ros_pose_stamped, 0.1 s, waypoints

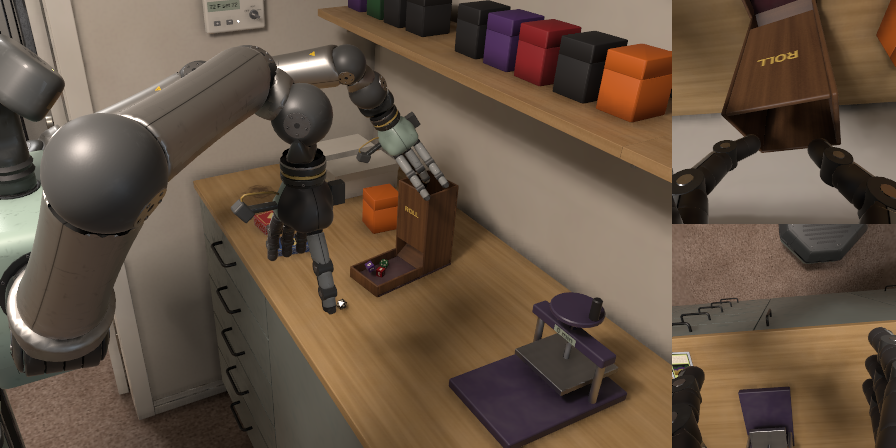R 398 -264 1214, 0 0 -100, 0 100 0, 126, tips 0 -75 145, 23 74 147, 0 74 147, -23 74 147. L 828 105 1122, 53 -9 -84, 20 98 2, 38, tips 0 29 145, 23 -98 132, 0 -27 147, -23 -95 135. Camera 112 -949 1724, 38 78 -50, 90 -44 0
right_pose: {position: {x: 0.3984, y: -0.2636, z: 1.2142}, orientation: {x: -0.001, y: -1.000, z: 0.000, w: 0.002}}
right_gripper: {position: 0.1261}
right_thumb: {thumb_x: 0.0000, thumb_y: -0.0753, thumb_z: 0.1451}
right_index: {index_x: 0.0230, index_y: 0.0737, index_z: 0.1467}
right_middle: {middle_x: 0.0000, middle_y: 0.0737, middle_z: 0.1467}
right_ring: {ring_x: -0.0230, ring_y: 0.0737, ring_z: 0.1467}
left_pose: {position: {x: 0.8282, y: 0.1046, z: 1.1224}, orientation: {x: 0.098, y: 0.955, z: -0.019, w: 0.278}}
left_gripper: {position: 0.0376}
left_thumb: {thumb_x: 0.0000, thumb_y: 0.0287, thumb_z: 0.1450}
left_index: {index_x: 0.0230, index_y: -0.0985, index_z: 0.1325}
left_middle: {middle_x: 0.0000, middle_y: -0.0267, middle_z: 0.1469}
left_ring: {ring_x: -0.0230, ring_y: -0.0953, ring_z: 0.1355}

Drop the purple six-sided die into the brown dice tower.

right_pose: {position: {x: 0.3985, y: -0.2634, z: 1.2142}, orientation: {x: -0.001, y: -1.000, z: 0.001, w: 0.001}}
right_index: {index_x: 0.0230, index_y: 0.0736, index_z: 0.1468}
right_middle: {middle_x: 0.0000, middle_y: 0.0736, middle_z: 0.1468}
left_pose: {position: {x: 0.8259, y: 0.1048, z: 1.1238}, orientation: {x: 0.102, y: 0.955, z: -0.017, w: 0.278}}
left_gripper: {position: 0.0403}
left_thumb: {thumb_x: 0.0000, thumb_y: 0.0302, thumb_z: 0.1450}
left_index: {index_x: 0.0230, index_y: -0.1025, index_z: 0.1295}
left_middle: {middle_x: 0.0000, middle_y: -0.0280, middle_z: 0.1468}
left_ring: {ring_x: -0.0230, ring_y: -0.1023, ring_z: 0.1295}
